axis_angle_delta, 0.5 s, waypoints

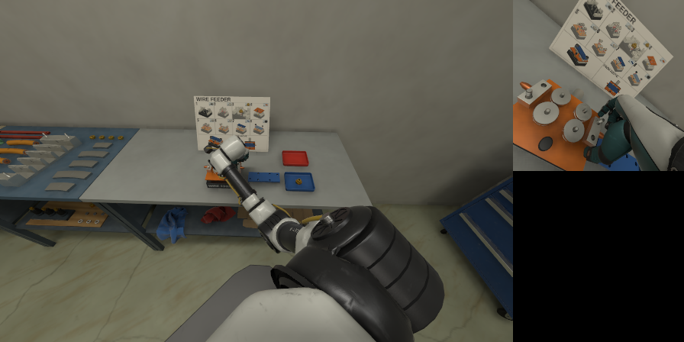R 533 -379 95, 0 0 -100, 71 -70 0, 41, tips 15 8 125, 15 86 126, 6 44 75, -10 40 66, -21 39 60. Base. Head -43 47. Camera 52 -58 675, 50 -46 -73, -68 -74 0

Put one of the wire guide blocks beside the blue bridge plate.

position: 0.0 0.0 -0.9; rotation: -0.54 -0.82 -0.20 0.1; gripper: 3.3; thumb: 0.0 0.3 0.0; index: 0.0 -0.4 0.0; middle: 0.0 0.0 -0.1; ring: 0.0 0.1 0.0; little: 0.0 0.1 0.0
base: 0.0 0.0 0.0
